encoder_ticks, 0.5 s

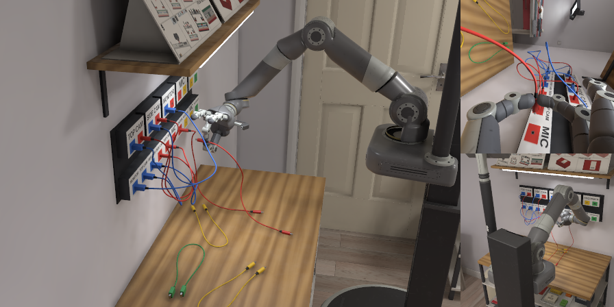R joints -2 50 1 90 -67 -92 66, 680 294 1102, 5 98 -21, -5 21 98, 3, tips 0 -16 156, 30 95 176, 0 9 159, -30 95 177. Torso joints 825. Base. Camera -7 1846 1852, 32 -85 -42, -93 -36 1
2029,2613,2056,3068,1288,996,2796,3,0,-16,156,30,95,176,0,9,159,-30,95,177,825,0,0,2048

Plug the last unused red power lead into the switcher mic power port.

2017,2646,2045,3001,1294,994,2834,0,0,1,145,30,95,176,0,-19,139,-30,94,177,826,0,0,2048
